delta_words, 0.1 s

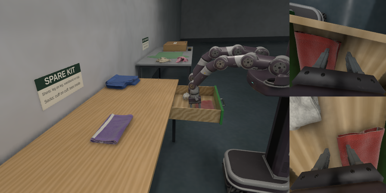R 432 697 1561, 13 99 -3, 96 -13 -24, 53. L 386 694 1346, 13 99 -3, -96 13 24, 53. Base. Camera 1401, -2 38 93, 100 5 0

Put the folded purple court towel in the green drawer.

R left 6 up 10 away 2 tipleft 2 L left 6 up 10 away 1 tipaway 1 tipleft 2 B500500500
